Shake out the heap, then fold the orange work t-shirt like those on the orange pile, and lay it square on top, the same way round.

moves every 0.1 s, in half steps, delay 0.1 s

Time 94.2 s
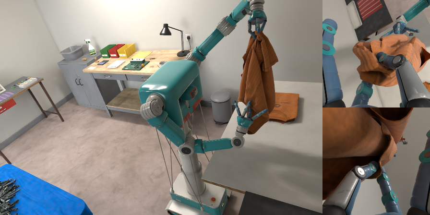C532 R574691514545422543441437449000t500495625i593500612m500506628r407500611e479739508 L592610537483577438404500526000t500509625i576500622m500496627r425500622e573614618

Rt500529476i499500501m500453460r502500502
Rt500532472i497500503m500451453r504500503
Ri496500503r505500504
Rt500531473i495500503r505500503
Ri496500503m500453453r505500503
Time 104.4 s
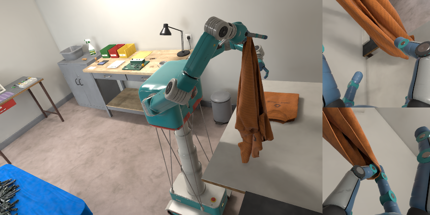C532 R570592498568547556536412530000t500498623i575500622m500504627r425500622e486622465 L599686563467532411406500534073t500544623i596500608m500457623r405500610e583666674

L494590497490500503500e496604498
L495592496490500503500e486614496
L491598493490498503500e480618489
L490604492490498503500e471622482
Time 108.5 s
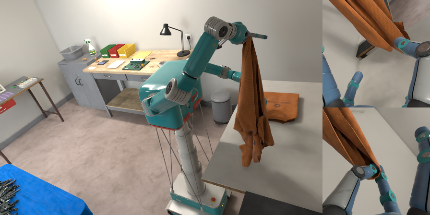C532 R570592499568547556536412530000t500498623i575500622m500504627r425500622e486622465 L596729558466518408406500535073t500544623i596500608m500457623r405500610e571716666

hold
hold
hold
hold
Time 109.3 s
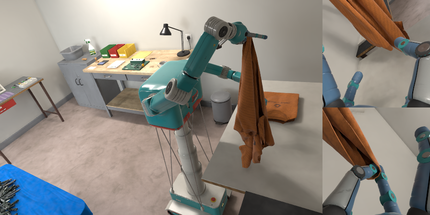C532 R570592499568547556536412530000t500498623i575500622m500504627r425500622e486622465 L596729558466518408406500535073t500544623i596500608m500457623r405500610e571716666

hold
hold
hold
hold
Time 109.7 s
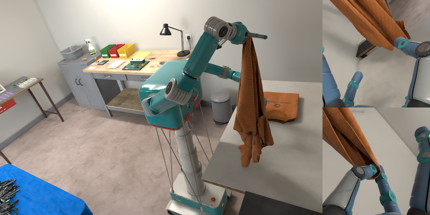C532 R570592499568547556536412530000t500498623i575500622m500504627r425500622e486622465 L596729558466518408406500535073t500544623i596500608m500457623r405500610e571716666

hold
hold
hold
hold
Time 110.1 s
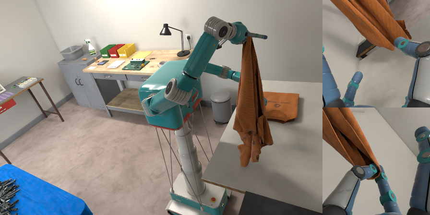C532 R570592499568547556536412530000t500498623i575500622m500504627r425500622e486622465 L596729558466518408406500535073t500544623i596500608m500457623r405500610e571716666

hold
hold
R495498503490492494500
R493498504481484488500
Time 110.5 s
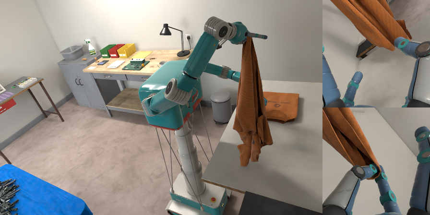C532 R570592499568547556535412531000t500498623i575500622m500504627r425500622e486622465 L596729558466518408406500535073t500544623i596500608m500457623r405500610e571716666

R493498504480482486500
R495500503480482486500
R495498503477480485500
R493498504477480485500
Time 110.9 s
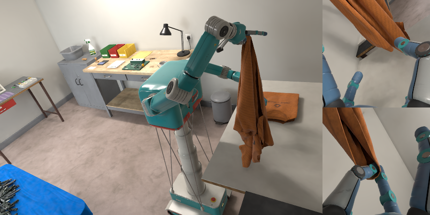C532 R569593499565549558521415548000t500498623i575500622m500504627r425500622e487622466 L596729558466518408406500535073t500544623i596500608m500457623r405500610e571716666

R491498505479482487500
R493498504479482487500
R493498504479480484500
R493498504479480484500
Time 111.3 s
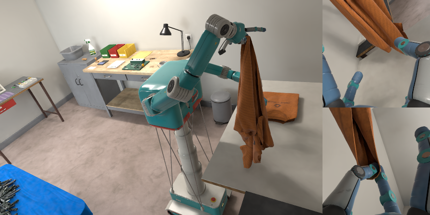C532 R568593500561552559502424565000t500498623i575500622m500504627r425500622e489621468 L596729558466518408406500535073t500544623i596500608m500457623r405500610e571716666

R492498502479482484500
R493498504477482485500
R493498504479480487500
R494498506480480486500e498490508
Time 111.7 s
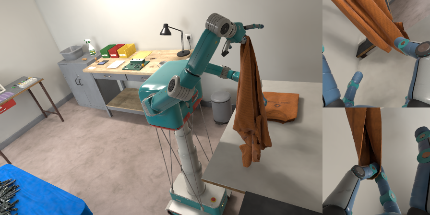C532 R567593500559555559486435574000t500498623i575500622m500504627r425500622e489621469 L596729558466518408406500535073t500544623i596500608m500457623r405500610e571716666

R491498505479482484500e497492502
R490498503477482485500
R493498504478480485500
R496498505478480485500
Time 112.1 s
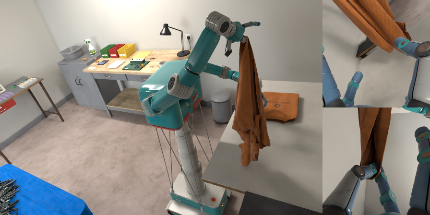C532 R566594501556559558466452581000t500498623i575500622m500504627r425500622e490619471 L596729558466518408406500535073t500544623i596500608m500457623r405500610e571716666

R493498504480482486500
R491498505480482486500
R492498502479482484500
R493498504478482485500
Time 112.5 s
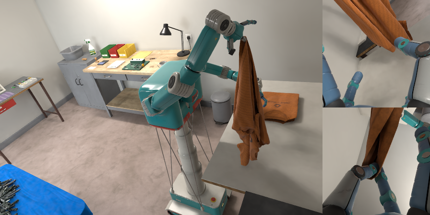C532 R565594501555561557451469581000t500498623i575500622m500504627r425500622e490618472 L596729558466518408406500535073t500544623i596500608m500457623r405500610e571716666

R494498506479480487500
R494498506480480486500
R493498504479482484500
R490498503477482485500
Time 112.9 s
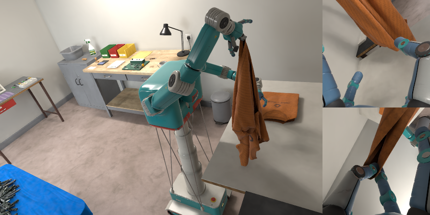C532 R564595502553565555437487576000t500498623i575500622m500504627r425500622e491617473 L596729558466518408406500535073t500544623i596500608m500457623r405500610e571716666

R490498503478482485500
R494498506479480484500
R493498504480480486500
R493498504479482487500
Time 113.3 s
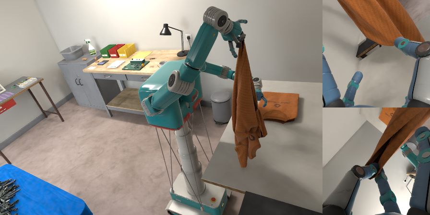C532 R563595503552568552426506567000t500498623i575500622m500504627r425500622e491617474 L596729558466518408406500535073t500544623i596500608m500457623r405500610e571716666

R491498505478482485500
R491498505479480484500
R493498504480480486500
R495498503481484488500
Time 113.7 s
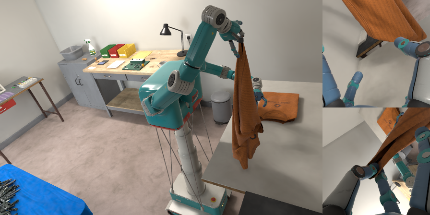C532 R562596503553570549419524553000t500498623i575500622m500504627r425500622e490617474 L596729558466518408406500535073t500544623i596500608m500457623r405500610e571716666

R495498503486490492500
hold
hold
hold
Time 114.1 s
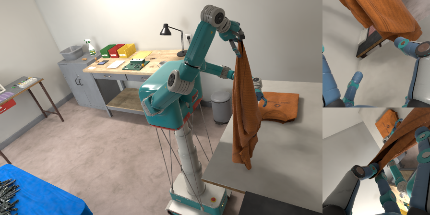C532 R561596503553571547418530548000t500498623i575500622m500504627r425500622e490616474 L596729558466518408406500535073t500544623i596500608m500457623r405500610e571716666

hold
hold
R497496502
hold
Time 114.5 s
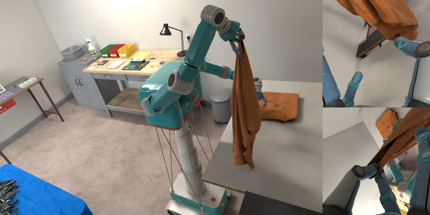C532 R561596503553571547418530548000t500498623i575500622m500504627r425500622e490616474 L596729558466518408406500535073t500544623i596500608m500457623r405500610e571716666

hold
hold
hold
hold
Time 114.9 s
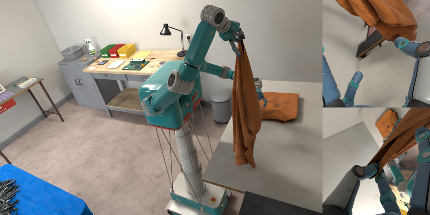C532 R561596504553571547418530548000t500498623i575500622m500504627r425500622e490616474 L596729558466518408406500535073t500544623i596500608m500457623r405500610e571716666

hold
hold
hold
hold
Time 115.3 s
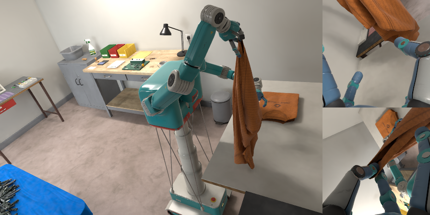C532 R561596504553571547418530548000t500498623i575500622m500504627r425500622e490616474 L596729558466518408406500535073t500544623i596500608m500457623r405500610e571716666

hold
hold
hold
hold
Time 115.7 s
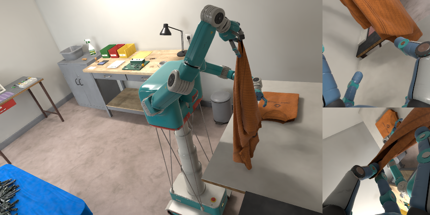C532 R561596504553571547418530548000t500498623i575500622m500504627r425500622e490616474 L596729558466518408406500535073t500544623i596500608m500457623r405500610e571716666

hold
hold
hold
hold
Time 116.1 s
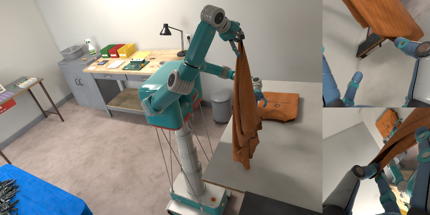C532 R561596504553571547418530548000t500498623i575500622m500504627r425500622e490616474 L596729558466518408406500535073t500544623i596500608m500457623r405500610e571716666

hold
hold
hold
hold
hold
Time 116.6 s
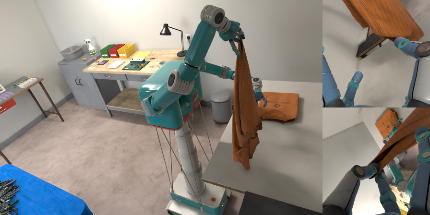C532 R561596504553571547418530548000t500498623i575500622m500504627r425500622e490616474 L596729558466518408406500535073t500544623i596500608m500457623r405500610e571716666

hold
hold
hold
hold
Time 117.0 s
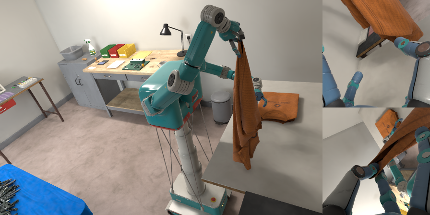C532 R561596504553571547418530548000t500498623i575500622m500504627r425500622e490616474 L596729558466518408406500535073t500544623i596500608m500457623r405500610e571716666

hold
hold
hold
hold
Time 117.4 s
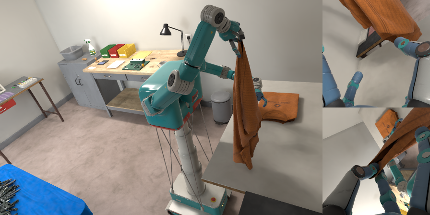C532 R561596504553571547418530548000t500498623i575500622m500504627r425500622e490616474 L596729558466518408406500535073t500544623i596500608m500457623r405500610e571716666

hold
hold
hold
hold
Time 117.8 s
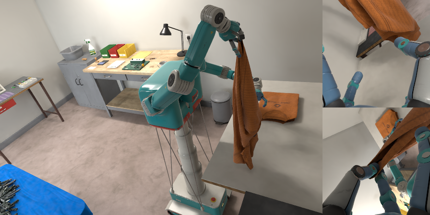C532 R561596504553571547418530548000t500498623i575500622m500504627r425500622e490616474 L596729558466518408406500535073t500544623i596500608m500457623r405500610e571716666

hold
hold
hold
hold
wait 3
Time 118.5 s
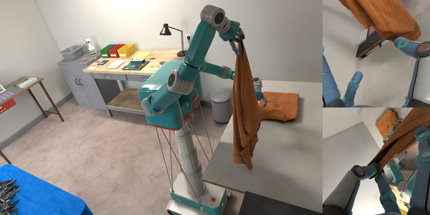C532 R561596504553571547418530548000t500498623i575500622m500504627r425500622e490616474 L596729558466518408406500535073t500544623i596500608m500457623r405500610e571716666

hold
hold
hold
hold
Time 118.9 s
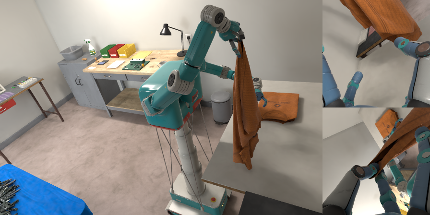C532 R561596504553571547418530548000t500498623i575500622m500504627r425500622e490616474 L596729558466518408406500535073t500544623i596500608m500457623r405500610e571716666

hold
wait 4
L498498501
R497496502499498498500 L497498502498502501500e494510494
R495496503499496498500 L494500501e490516492
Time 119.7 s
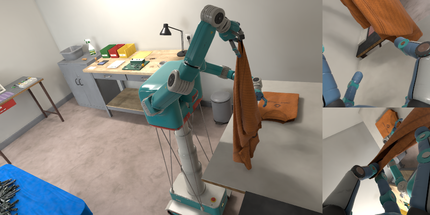C532 R561596504553571547418530548000t500498623i575500622m500504627r425500622e490616474 L596729558466518408406500535073t500544623i596500608m500457623r405500610e570717666

R495496503499494498500 L492502502499502503500e489518493
R496494505499494498500 L489502502499504505500e490516492
R494494506498492497500 L489504502499504505500e490516492
R492494507498490497500 L488504503497506506500e489518490
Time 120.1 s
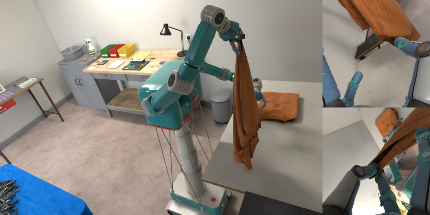C532 R561596504552571548416531545000t500498623i575500622m500504627r425500622e490616474 L595730559463516408407498537073t500544623i596500608m500457623r405500610e568719665

R491494508497488495500e495498496 L485506502497506506500e487520489
R492494510497488495500 L482506501497506506500e487520489
R491494508497488495500 L481508504496508509500e487520489
R491494508497486495500 L479510503496510509500e486520485
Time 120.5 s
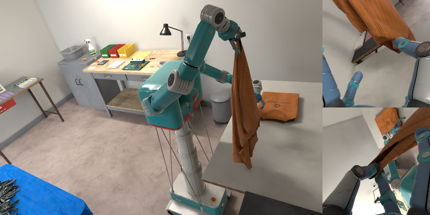C532 R560595505550570551414535537000t500498623i575500622m500504627r425500622e490616474 L592732559459512410409494541073t500544623i596500608m500457623r405500610e566723663

R489494509497484495500 L479510503496510509500e485518486
R489494509497484495500 L476510503495510512500
R488492512496482493500 L476510503495510512500
R488492512496482493500 L474512504495510512500
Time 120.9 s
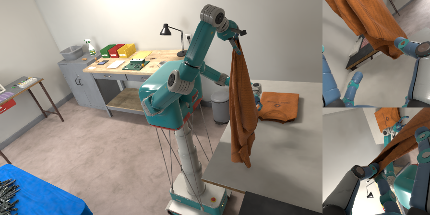C532 R557594507547569555412539525000t500498623i575500622m500504627r425500622e491616475 L586735559450505413414487549073t500544623i596500608m500457623r405500610e563728659

R488494512494482494500 L474512504495510512500e484520484
R488494512494482494500 L474512504495512512500e480526477
R488492512496480493500 L474512504495512512500e482520478
R488492512496480493500 L474514504494510513500e488512484
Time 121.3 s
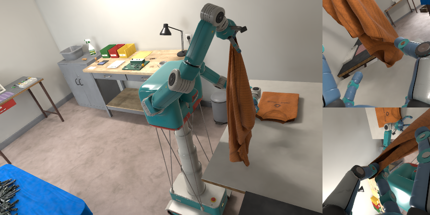C532 R555594510542569559411544511000t500498623i575500622m500504627r425500622e491616476 L581738560443498418419481556073t500544623i596500608m500457623r405500610e559732655

R490492511495482491500 L472512503494512513500e490510487
R490494511495482491500 L472512503495512512500
R488494512496482493500 L473512502495512512500
R488492512496482493500 L474512504495510512500e486514480
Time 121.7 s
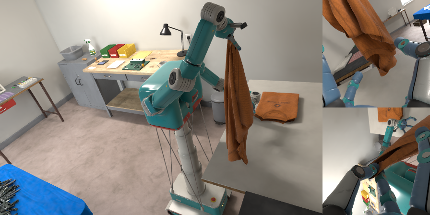C532 R554593512538569562413549499000t500498623i575500622m500504627r425500622e492615477 L576740561438490422426476563073t500544623i596500608m500457623r405500610e557734653

R487492510494482494500 L476512503495510512500e483514480
R487492510495482496500 L476512503495510512500e486512480
R490492511497484495500 L476510503497510511500e487512482
R492494510497486495500 L479508503496510509500e488510484
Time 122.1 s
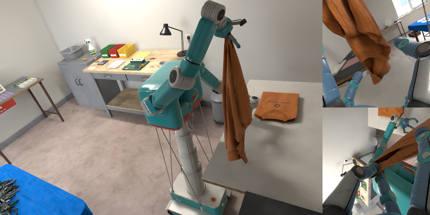C532 R551592514531570565416553484000t500498623i575500622m500504627r425500622e493614480 L570744562433480428434471570073t500544623i596500608m500457623r405500610e553737648

R491494508497486495500 L480508502496508509500e490508483
R491494508497488495500 L482508501496508509500e489508485
R491494508497490495500 L483506503497506506500e490508487
R492496507498490497500 L485504502497506506500
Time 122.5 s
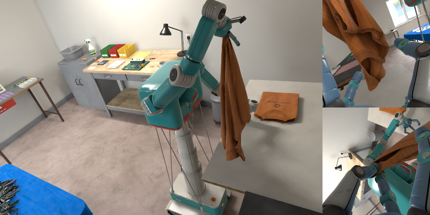C532 R550591516528570566420555475000t500498623i575500622m500504627r425500622e493613482 L566746562430474433441469574073t500544623i596500608m500457623r405500610e551739645

R492496507498492497500e509504507 L488504503499506505500
Re509506504 L491504501500504504500
R498498504500498500500 L491502501499502503500
R497496502500498500500 L491500501498502501500
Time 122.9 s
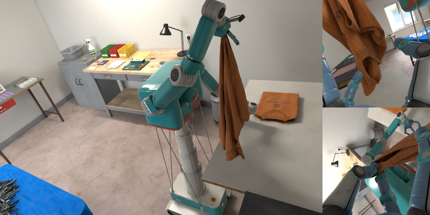C532 R549591517526570566423556471000t500498623i575500622m500504627r425500622e495614483 L564747562429471436444467576073t500544623i596500608m500457623r405500610e550740644

R495496503499498498500 L494500501498502501500
hold
hold
hold
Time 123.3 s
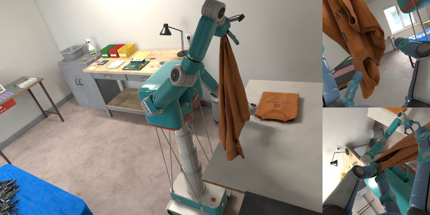C532 R548591517526570566423557470000t500498623i575500622m500504627r425500622e495614483 L563747562429469437445468577073t500544623i596500608m500457623r405500610e550740643

hold
hold
hold
hold
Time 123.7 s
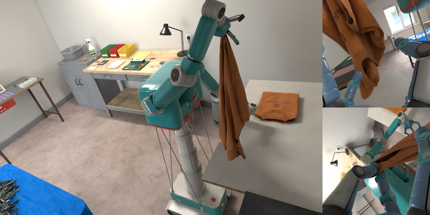C532 R548591517526570566423557470000t500498623i575500622m500504627r425500622e495614483 L563747562429469437445468577073t500544623i596500608m500457623r405500610e550740643

hold
hold
hold
hold
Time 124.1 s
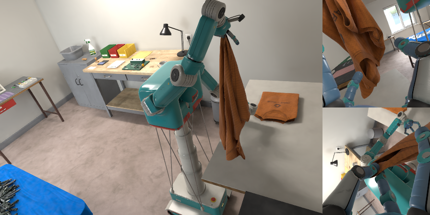C532 R548591517526570566423557470000t500498623i575500622m500504627r425500622e495614483 L564747562429469437445468577073t500544623i596500608m500457623r405500610e550740643

hold
hold
hold
hold
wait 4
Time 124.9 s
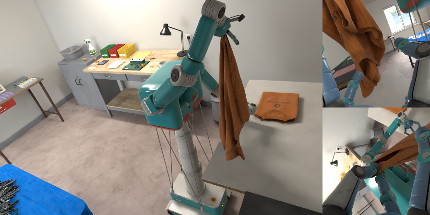C532 R548591517526570566423557470000t500498623i575500622m500504627r425500622e495614483 L564747562429469437445468577073t500544623i596500608m500457623r405500610e550740643

hold
hold
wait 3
L485496490500496500500t500495501m500505500
L470496481500492500500
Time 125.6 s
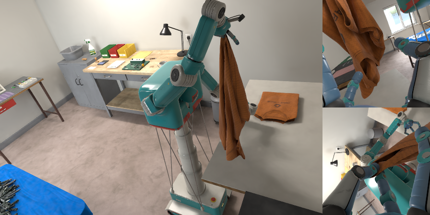C532 R549591517526570566423557470000t500498623i575500622m500504627r425500622e495614483 L563747562429469436445468577071t500543623i596500608m500458623r405500610e549740643

L464494477499492498500t500495500m500505500
L465494476499492498500t500496499m500505499
L467494475499492498500t500486497i499500502m500519495r501500500
L468494477500492500500t500495499i500500501m500507499r499500499
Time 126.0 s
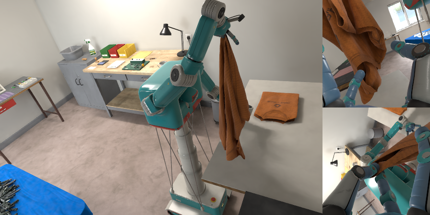C532 R548591517526570566423557470000t500498623i575500622m500504627r425500622e495614483 L555747556433470432440469573053t500534622i596500608m500467622r406500610e543743645

L471494478499492498500t500502501m500496501r497500497
L471494478499492498500r498500498
L472492477499492498500t500504501r497500497
L473492478500492500500i501500499
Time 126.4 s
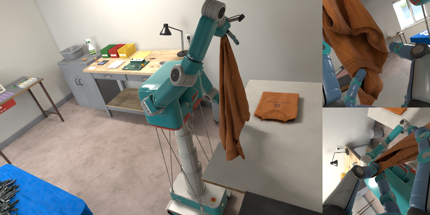C532 R548591517526570566423557470000t500498623i575500622m500504627r425500622e495614483 L549746551437470428435470570058t500536623i595500610m500464623r407500612e537745645

L476492479499492498500i502500498m500499500
L476494479499492498500e469510490
L478492478
L478490478
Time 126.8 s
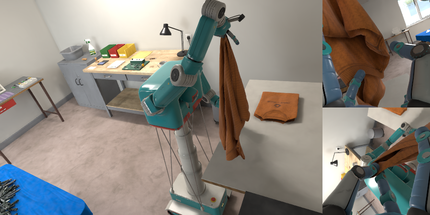C532 R548591517526570566423557470000t500498623i575500622m500504627r425500622e495614483 L544745546440470426432471567059t500536623i595500610m500464623r407500612e532747643

L481492479
L482492481
L482488481
L483488480
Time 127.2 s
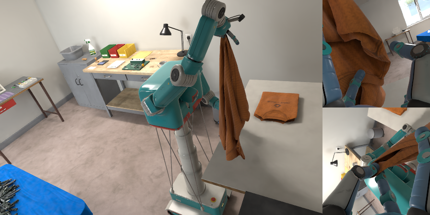C532 R548591517526570566423557470000t500498623i575500622m500504627r425500622e495614483 L540743541440470426432471567059t500536623i595500610m500464623r407500612e530748640

L483488480
L483488480
L484488481
L488488484
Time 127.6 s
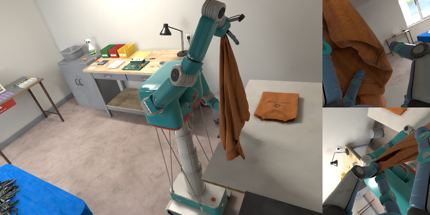C532 R548591517526570566423557470000t500498623i575500622m500504627r425500622e495614483 L537741537440470426432471567059t500536623i595500610m500464623r407500612e529748638

L492490491
hold
L498498501
hold
hold
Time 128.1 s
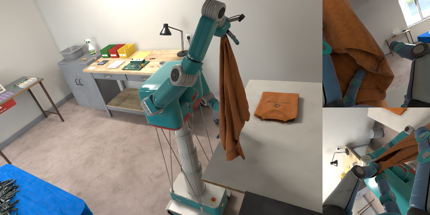C532 R548591517526570566423557470000t500498623i575500622m500504627r425500622e495614483 L536740536440470426432471567059t500536623i595500610m500464623r407500612e529748637

hold
Lt500496500m500504500
Lt500495500m500505500
Lt500495500
Lt500495500m500504500
Lt500495500m500504500
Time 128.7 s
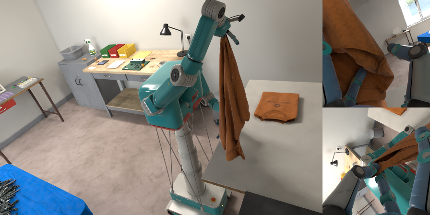C532 R548591517526570566423557470000t500498623i575500622m500504627r425500622e495614483 L536740536440470426432471567048t500530623i595500610m500468623r407500612e529748637

Lt500495500m500504500
Lt500495500m500504500
Lt500495500m500504500
Lt500495500m500504500
